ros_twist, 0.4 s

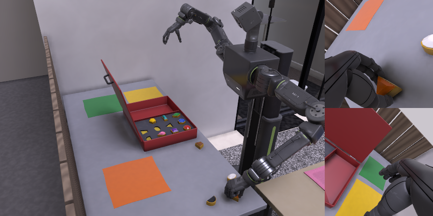R 352 -379 439, 0 0 -100, 100 0 0, 81, tips 13 -10 103, 18 89 104, 3 89 105, -11 90 102, -24 88 86. L 356 495 18, 0 1 -100, -93 37 1, 28, tips 13 -14 105, 20 -59 105, 6 -51 106, -8 -33 56, -18 -33 50. Base. Camera 861 1223 951, -22 -83 -51, -96 27 -2

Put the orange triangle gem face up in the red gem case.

right_twist: {linear: {x: 0.000, y: 0.000, z: 0.000}, angular: {x: 0.00, y: 0.00, z: 0.00}}
right_gripper: {position: 0.081}
right_thumb: {thumb_x: 0.000, thumb_y: 0.000, thumb_z: 0.000}
right_index: {index_x: 0.000, index_y: 0.000, index_z: 0.000}
right_middle: {middle_x: 0.000, middle_y: 0.000, middle_z: 0.000}
right_ring: {ring_x: 0.000, ring_y: 0.000, ring_z: 0.000}
right_little: {little_x: 0.000, little_y: 0.000, little_z: 0.000}
left_twist: {linear: {x: 0.004, y: -0.020, z: 0.055}, angular: {x: 0.00, y: 0.00, z: 0.00}}
left_gripper: {position: 0.010}
left_thumb: {thumb_x: 0.001, thumb_y: -0.018, thumb_z: -0.003}
left_index: {index_x: 0.000, index_y: 0.009, index_z: -0.001}
left_middle: {middle_x: -0.002, middle_y: 0.009, middle_z: -0.002}
left_ring: {ring_x: 0.000, ring_y: 0.000, ring_z: -0.006}
left_little: {little_x: 0.003, little_y: 0.000, little_z: -0.006}
cmd_vel: {linear: {x: 0.000, y: 0.000}, angular: {z: 0.000}}
